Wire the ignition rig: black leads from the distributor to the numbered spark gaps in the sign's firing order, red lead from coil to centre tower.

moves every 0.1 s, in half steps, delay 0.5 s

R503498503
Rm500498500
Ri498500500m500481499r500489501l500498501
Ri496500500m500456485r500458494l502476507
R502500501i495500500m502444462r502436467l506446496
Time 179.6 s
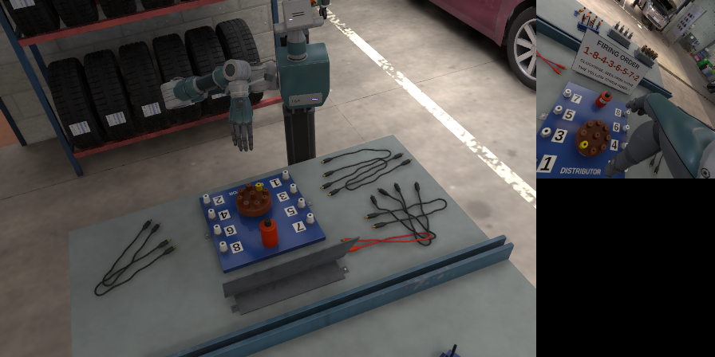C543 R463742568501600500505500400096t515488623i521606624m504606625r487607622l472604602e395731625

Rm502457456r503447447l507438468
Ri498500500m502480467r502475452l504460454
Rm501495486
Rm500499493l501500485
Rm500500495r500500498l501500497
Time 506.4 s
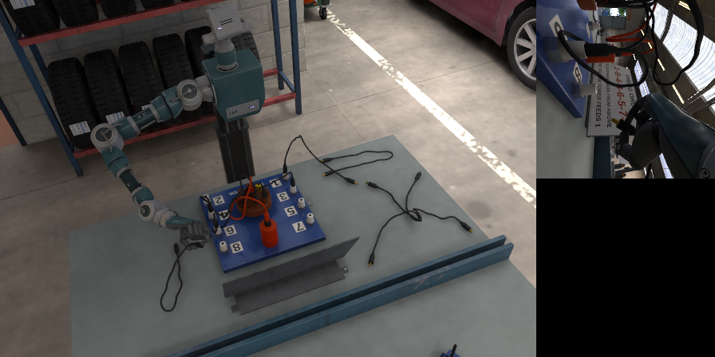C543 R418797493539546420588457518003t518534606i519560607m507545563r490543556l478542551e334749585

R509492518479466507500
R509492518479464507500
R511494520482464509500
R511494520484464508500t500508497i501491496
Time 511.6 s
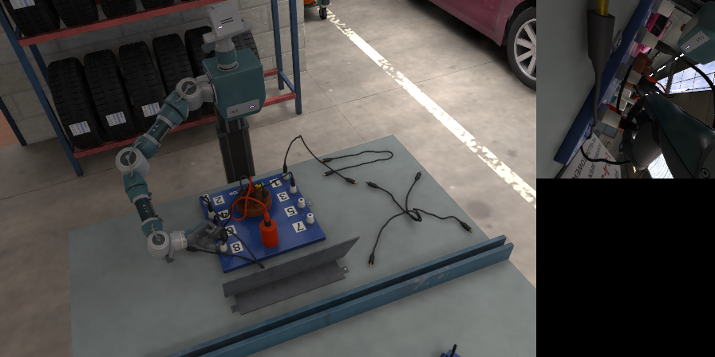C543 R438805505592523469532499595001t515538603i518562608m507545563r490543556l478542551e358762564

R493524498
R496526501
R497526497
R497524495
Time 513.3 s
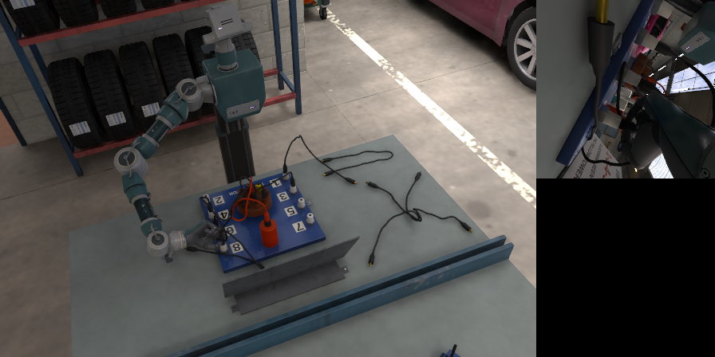C543 R437805505592523469532498595001t517537604i518562609m507545563r490543556l478542551e356762565

Rt502515492i503482489
Rt502510495i502487492m500499503r500499502l501499501
Rt500499501i500497497m500499506r500497504l501498505
Rt500493501i499505499m500499510r500499506
Rt500491502i499506499m500500509r500499504
Rt500491502i499506499r500500503
Rt500495501i499504500r500500502l500500502
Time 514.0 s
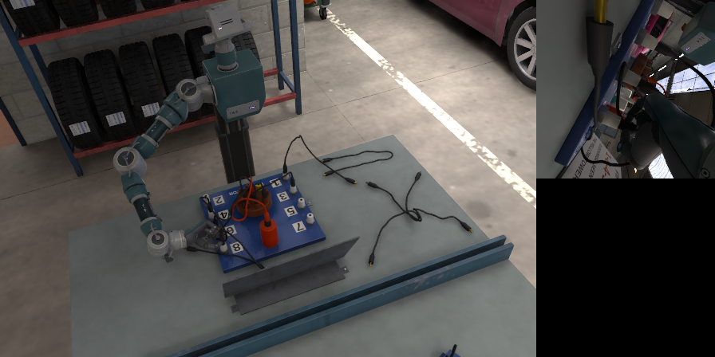C543 R437805505592523469532499595001t517536605i518561609m507545563r490543556l478542551e356761565

R502498501t500499500i500503500r500500502
Rr500500502
Rr500500502l500500501
R499498504i500499500l500500501
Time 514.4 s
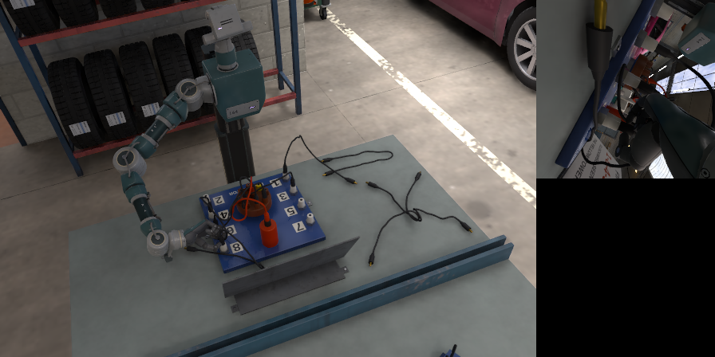C543 R437805506592523469532499595011t517529606i517566608m507544573r490541562l478540556e356761565

R484494508m499499500r500500501
R464488511r500499501
R439480511i500499500l501499501
R426476509i500499500
R422474503
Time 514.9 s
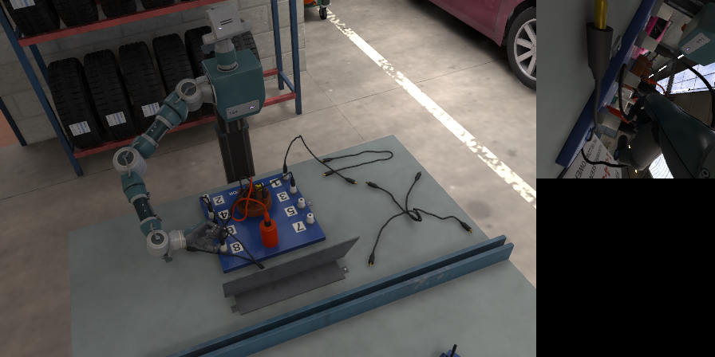C543 R437805506592523469532499595015t517527607i517569608m507544574r490541564l478540558e356761565

R429476497i500499500
R445480495
R462484497
R481490499
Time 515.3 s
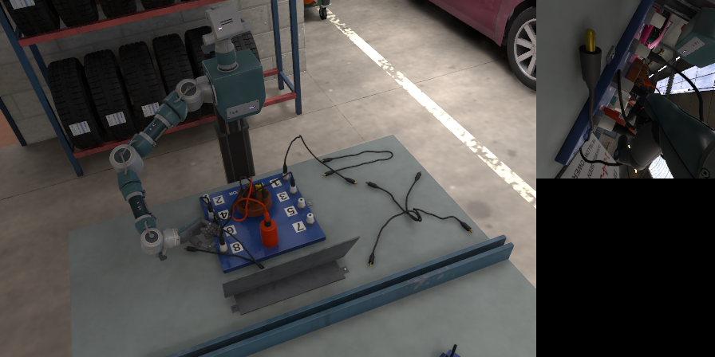C543 R430803507592523469532499595014t517527607i517568608m506543574r490540566l478540559e352759568

hold
hold
hold
hold
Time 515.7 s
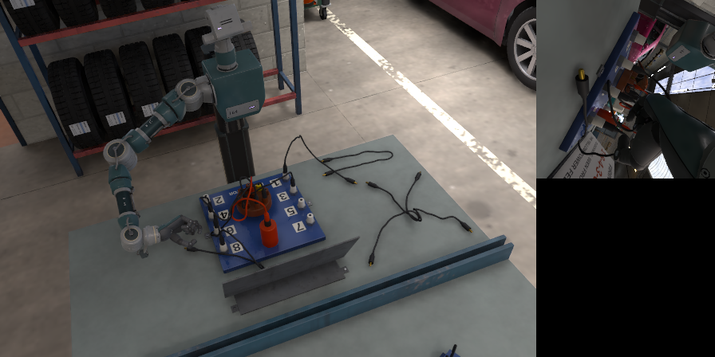C543 R416799506592523469532499595013t517527607i517567608m506543574r490540566l479539559e347756571

hold
R501500504
hold
R499500504
hold
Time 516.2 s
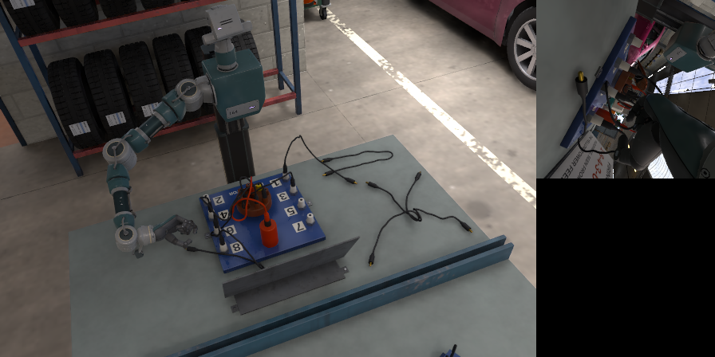C543 R413798506592523469532499595013t517527607i517567608m506543574r490540566l479539559e347756571

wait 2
R488492503503498503500
R478488502506494509500
R475484500509490518500
R484486500513486526500
R491486498516484529500
R495488497517482533500
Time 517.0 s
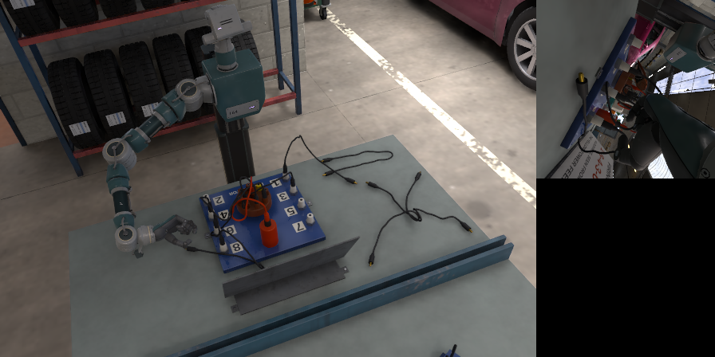C543 R413798506592523469532499595013t517527607i517567608m506543574r490540566l479539559e347756571

R497488495515480535500
R495488495513480536500
R497490497511482534500
R498490499511482534500e550478462
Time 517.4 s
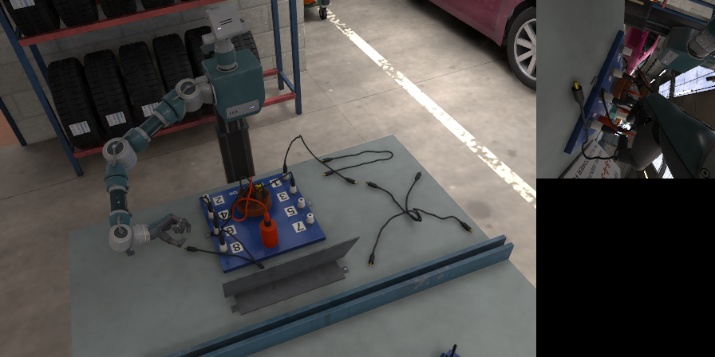C543 R408796506590537478525496597013t517527607i517567608m506543574r490540566l479539559e348754569

R500492498509484535500e550470462
R500494500508486533500e549456465
R500496500506486533500e553448466
R499496502505488536500e552446468
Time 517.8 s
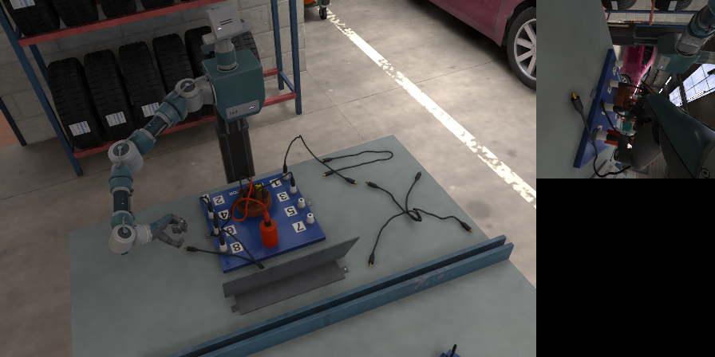C543 R406795505581559495514490599013t517527607i517567608m506543574r490540566l479539559e356751562

R501496504504488538500
R500500506502490541500
R502504508500492541500
R503506512498496542500
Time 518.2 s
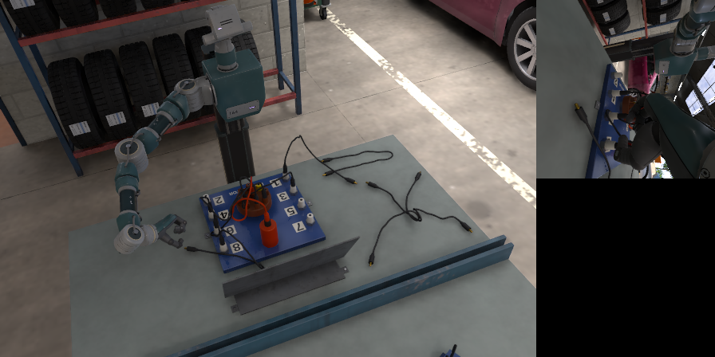C543 R406795505565576507506485599013t517527607i517567608m506543574r490540566l479539559e365745555

R506508515498500542500e523472492
R506510517496502540500
R506512517496506540500
R505514519496510540500
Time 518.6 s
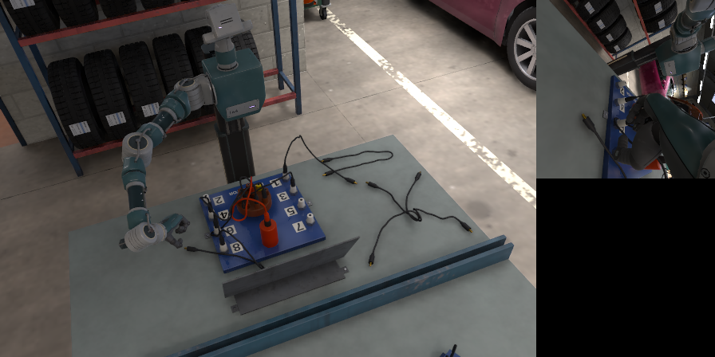C543 R405795505542590514502484599013t517527607i517567608m506543574r490540566l479539559e373736551

R503518520495512538500
R505520519495514536500
R504528517495518536500
R503534518495520538500
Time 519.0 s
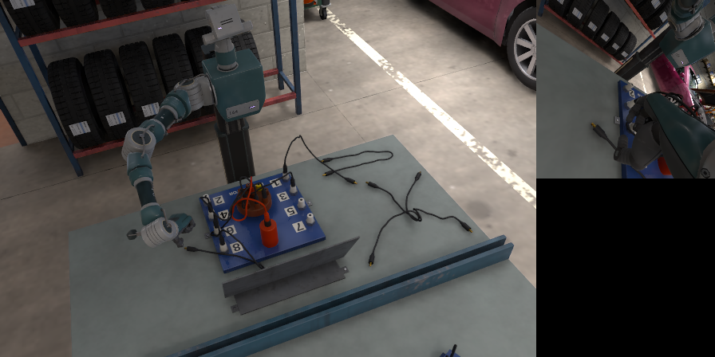C543 R405798507515598512507487599013t517527607i517567608m506543574r490540566l479539559e376730549

R500544516496518534500e516530492
R500556515499516527500
R499560511499512519500
R500552506
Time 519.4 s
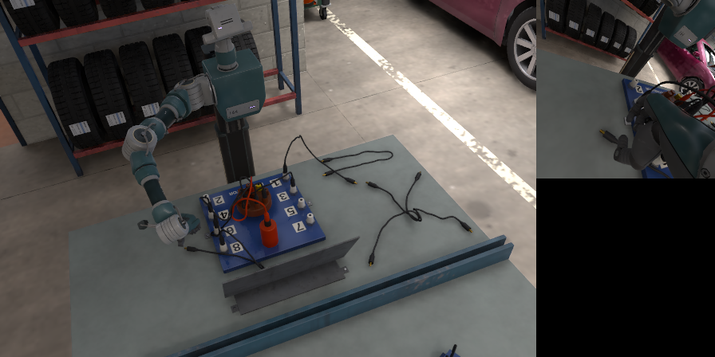C543 R404802510489599509519493598013t517527607i517567608m506543574r490540566l479539559e377728549

R501534504
hold
R503502503
hold
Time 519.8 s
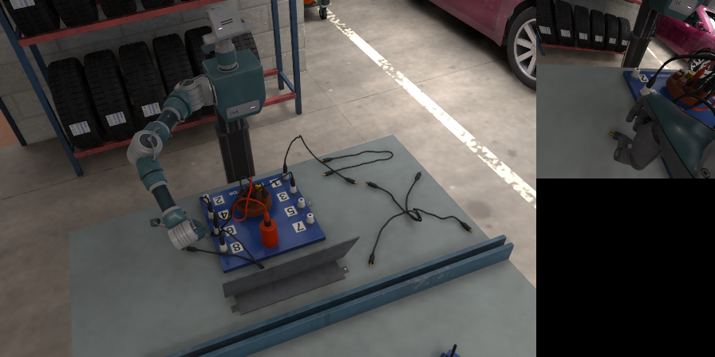C543 R403812513469594511532499595013t517527607i517567608m506543574r490540566l479539559e380732548

hold
R502504501499500496500
R504508499498500492500
R504514499498500490500
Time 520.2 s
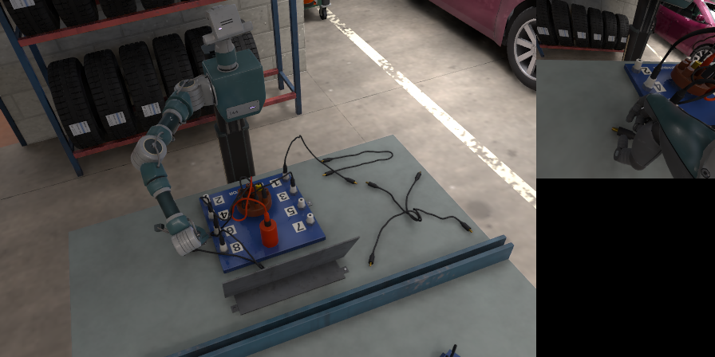C543 R403818513467594511533501594013t517527607i517567608m506543574r490540566l479539559e383736547

R502516500498500490500
R502522501
R500526502
R503524503
R503516503
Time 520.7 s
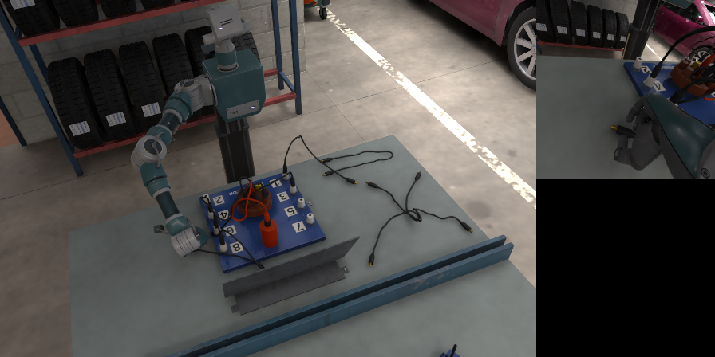C543 R404819513470595510533500594013t517527607i517567608m506543574r490540566l479539559e383737547

R502508508m501501501
R501502510
R500500508
hold
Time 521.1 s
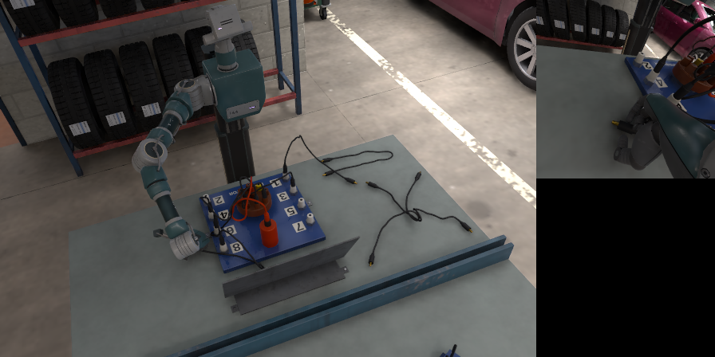C543 R404824512473596509533500594013t517527607i517567608m506543574r490540566l479539559e383740547

hold
Rt500505500i500495500
hold
hold
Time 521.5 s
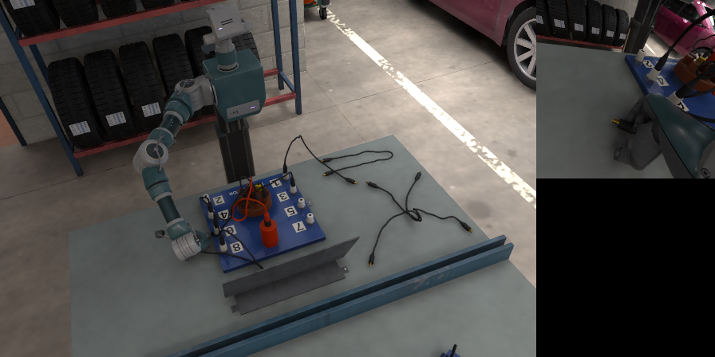C543 R405826513473596509533500594013t517527607i517567608m507544574r490540566l479539559e383741547

Ri500501500
Rt500501500
Rt500501500
Rt500502500
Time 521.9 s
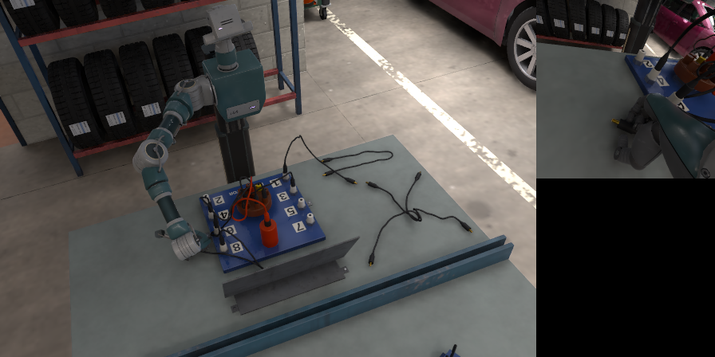C543 R405826513473596509533500594011t517529607i517565608m507544574r490540566l479539559e383741547

Rt500503500i500499500
hold
hold
Rt500501500
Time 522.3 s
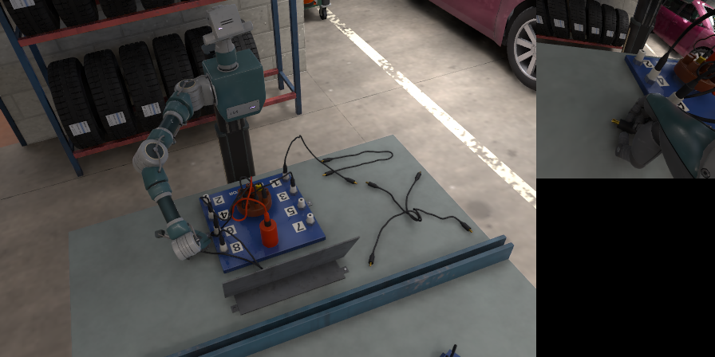C543 R405826513473596509533500594007t517532607i517565608m507544574r490540566l479539559e383741547

hold
Rt500501500
Rt501499498i501496498m499500500
Rt501506495i502490495m500500498r500501498l500500498
Rt502513492i503485492m500500497r500500497
R501496504t502515492i503485492m500500497l501500497
R501488504t501511495i502490496m500500497r500500497
R501478504t501508496i501492497m500500497r500500497l501501497
R501468504t500505497i499495498m500500497
R500456502i500494498m500500497r500500497l500500498
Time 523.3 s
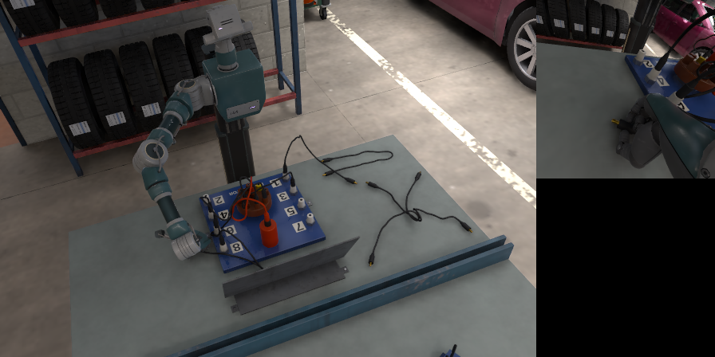C543 R405826513473596509533500594003t518535606i518563607m506543573r490540566l479539559e383741547

R500444502m500500497l500500498
R499442504t501507497m500500497r500501497l500500498
R501446504
R501460504i501493497m500501498r500501498l500501498
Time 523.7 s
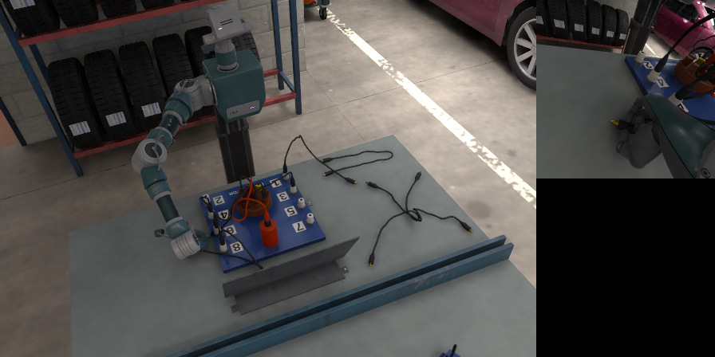C543 R404824513473596509533500594001t518536605i519562607m506544569r490540562l479539556e382740547

hold
hold
Rr500501499l500501499
hold
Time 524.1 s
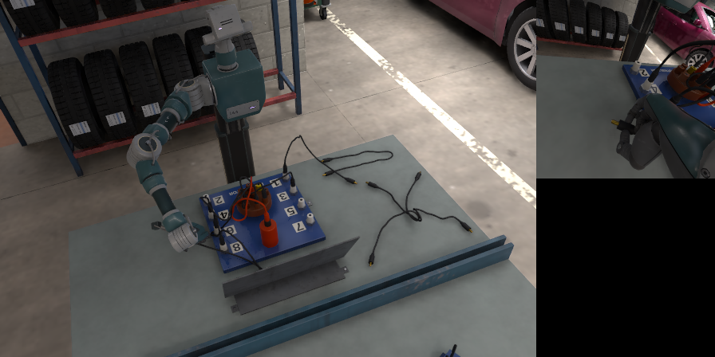C543 R404814513473596509533500594002t518535605i518562607m506544565r490540559l479540553e379734548

hold
Rr499501499
Re492524502
hold
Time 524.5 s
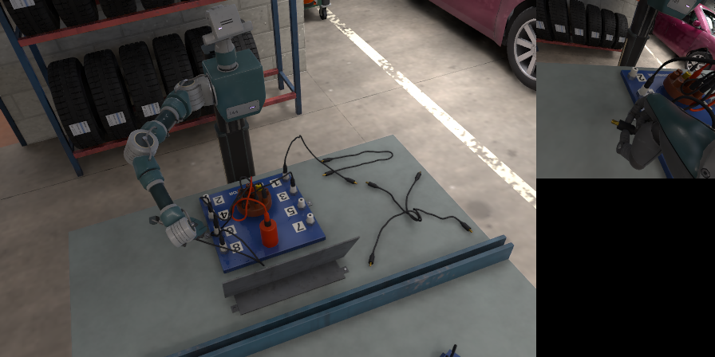C543 R404810513473596509533500594003t518535605i518562607m506545563r490541557l478541551e377732549

hold
R502496501
hold
R503498503500500498500
R500498502
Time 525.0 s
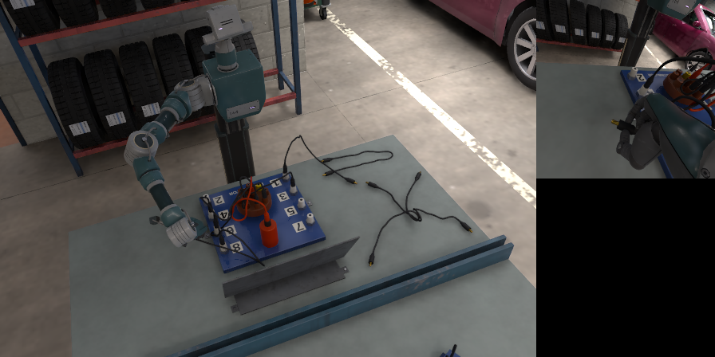C543 R405810513473596509533500594003t518535605i518562607m506545563r490542556l478542551e377733549

R503482495
R509460485
R514438474494502491500
R518424466487502483500
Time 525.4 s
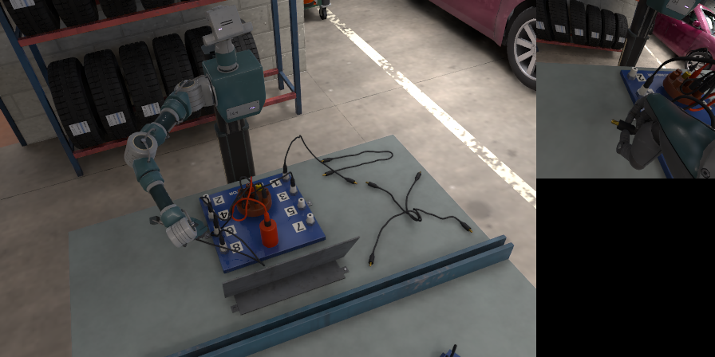C543 R405809513473596509533500594003t518535605i518562607m506545563r490542556l478542551e376734549

R519418462482504471500
R521416462479504468500e468528512
R522422465479506466500
R519426468477508465500t501508497r500501500e466548511
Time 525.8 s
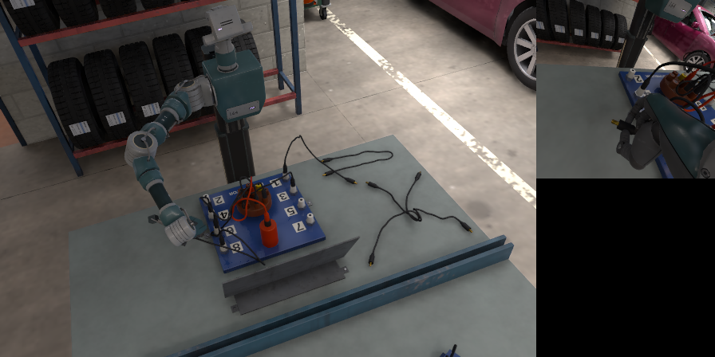C543 R405805511475596509533500594003t518535605i518562607m506545563r490542556l478542551e377733549

R520426472476508463500
R522438482477508467500t502510496i502491496
R526440487477508467500t502511494i502489494
R525446494477508467500t502513493i502488493
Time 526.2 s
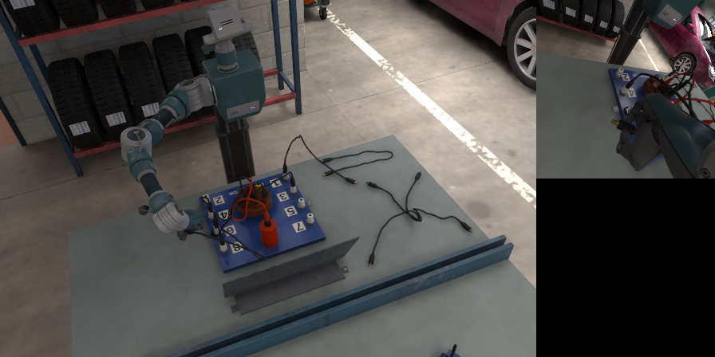C543 R410789503493600498535504594003t518535605i518562607m506545563r490542556l478542551e374730550

R522450498475508465500t502514492i503486492
R522456505475510465500t502516491i503485491
R521460509477512467500
R522464513479512466500
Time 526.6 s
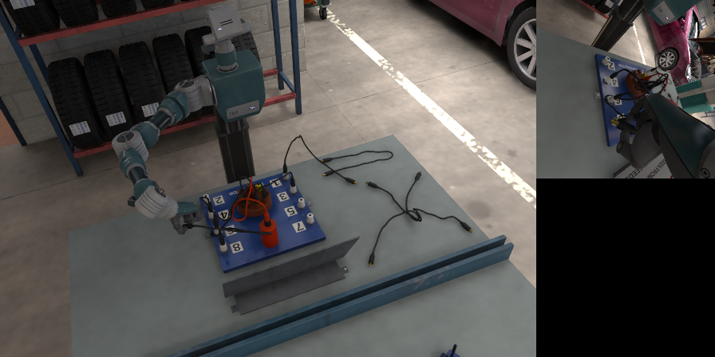C543 R415775497516597482543510590002t518536606i518562607m506545563r490543556l478542551e367735553

R523466517477512467500
R524470521477512467500
R522472523477514467500
R523474525479514466500t505516490i496485491
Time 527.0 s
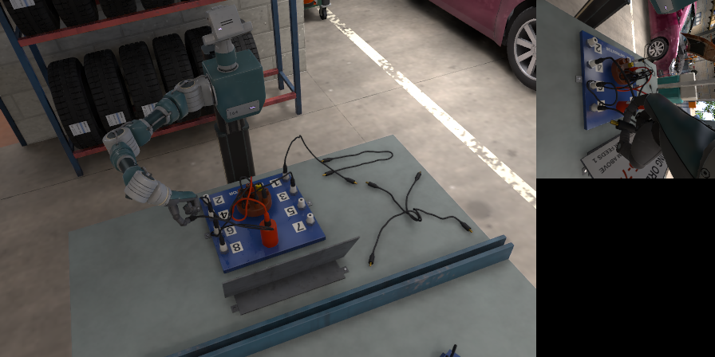C543 R420765495536586464551514585002t518536606i524561607m506545563r490543556l478542551e358735559

R521476528479516468500
R522478529479516468500
R522478529479518468500
R522480529479520468500t503516491i503485492
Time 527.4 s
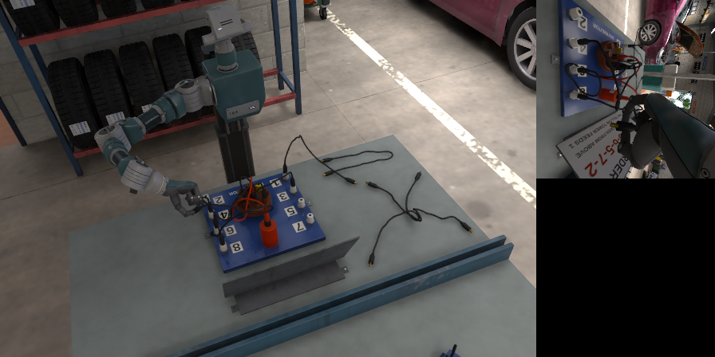C543 R424758498550570448561514578001t516536606i525560607m506545563r490543556l478542551e348737567

R522482529481522468500
R522484529481522468500
R520484528484524469500t502514492i503487493
R519484524485526473500t501512494i502488494m500501499
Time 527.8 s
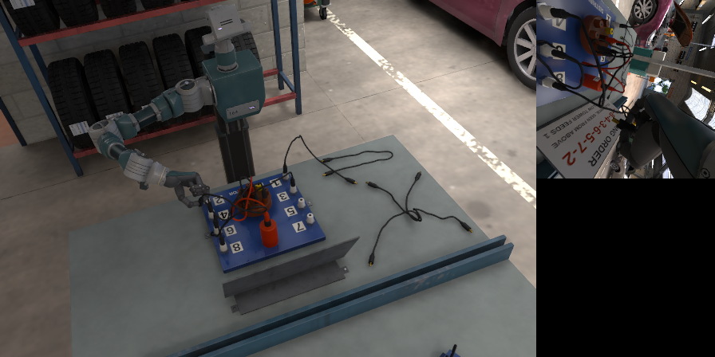C543 R429753502556549433572510568001t519536605i518561607m506545563r490543556l478542551e338739577

R515486519490524478500t501509496i501491496r500500499
R512490514494520483500t500507497i499493497
R510490508495516487500t501509496i502492496
R510488508495514489500t501511494i502490495
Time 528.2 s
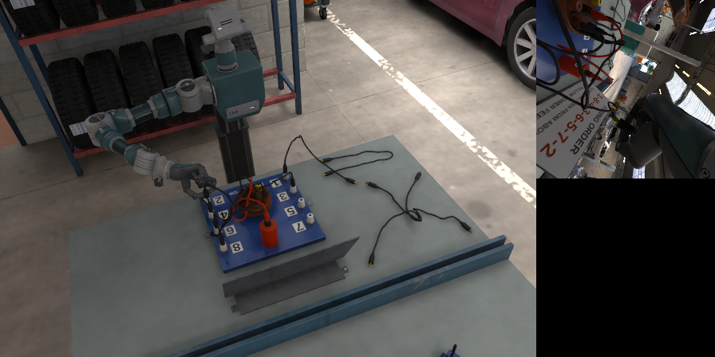C543 R432749507553528420583501556001t520536605i518561607m506545563r490543556l478542551e332738588

R512490505498514490500t501513493i502488494
R511492503499516494500t501515492i502486493
R511492501499516494500t501516491i503485492
R511490501499514494500e505506495
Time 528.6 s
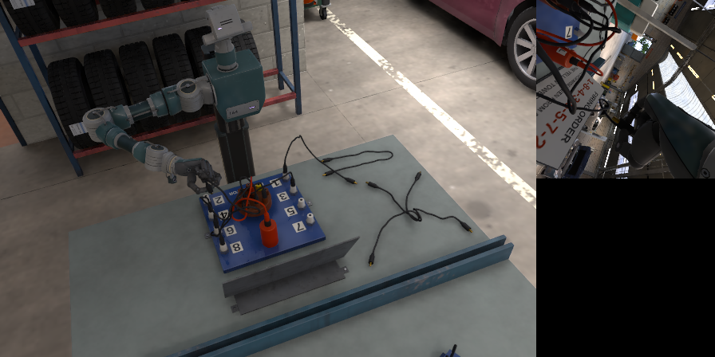C543 R434746509543516411590491542003t520536606i518561607m506546562r490543556l478542551e329737593

R510490499500514494500t501516491e506508492
R512488497500516494500i503485491
R519486487503524497500e519524470
R528484479509530502500e529548451
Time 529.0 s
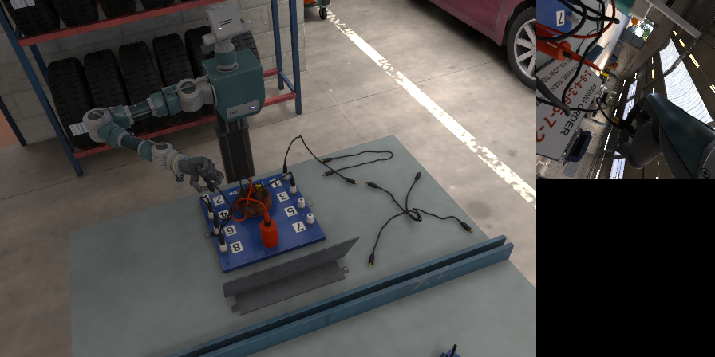C543 R435746510534512407594487532002t520536606i518561607m506546562r490543555l478542551e329737593

R543486464515532509500e553558423
R558484452519530516500t501514492i503486492e583546396
R574478452518524520500t501516491i503485491
R582478465516518521500
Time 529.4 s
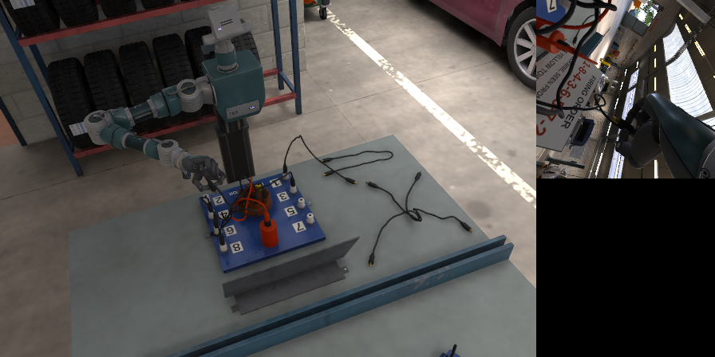C543 R436744508524511404596483522002t520536606i518561607m506546562r490543555l478542551e330739591

R570480484510510514500i501484491
R551484499
R526492506
R510496506t502513493i497487492
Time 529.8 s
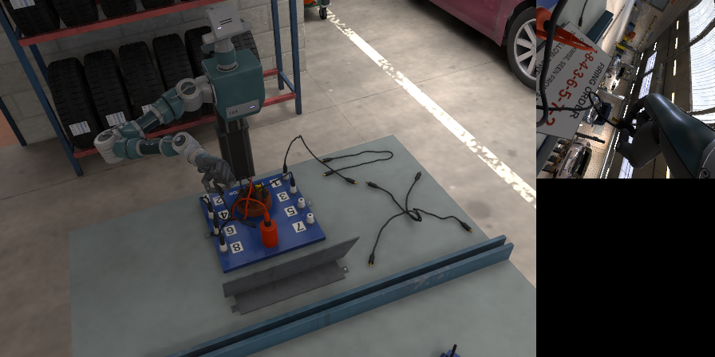C543 R444742500503523403599488500002t520536606i519561607m506546562r490543555l478542551e341748576

Rt503509496i496491495
Rt503507497i496492496
Ri499493497
hold
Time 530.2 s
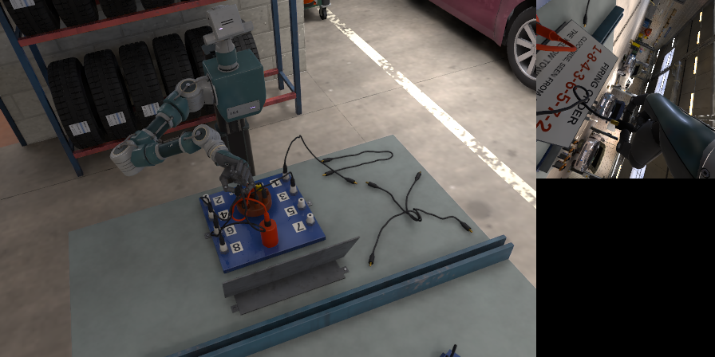C543 R457739497495529405600497494002t518536606i524561607m506546562r490543555l478542551e359750559

hold
hold
B499500500
B494503500
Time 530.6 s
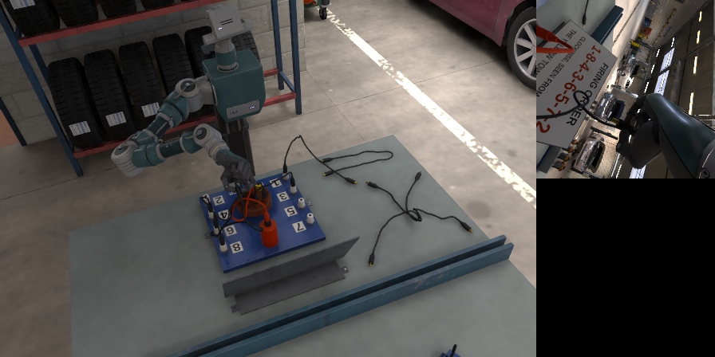C543 R457739497495529405600496493003t519536606i519561608m506546562r490543555l478542551e360750559

B485511500
B472520500
B461528500
B452534501
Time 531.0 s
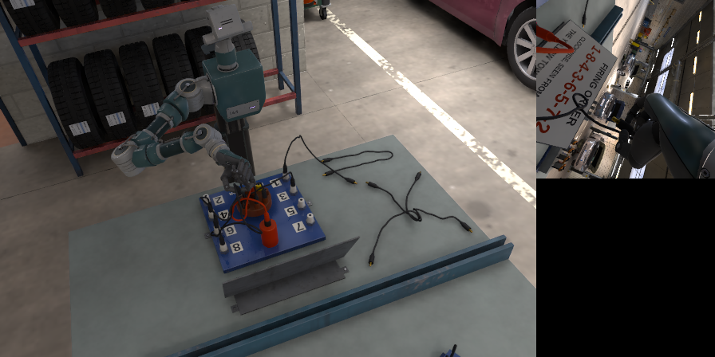C543 R457739497495529404600496494003t520535607i519561608m506546562r490543555l478542551e360750559

B448537500
B447538500
B449536500
B454533501
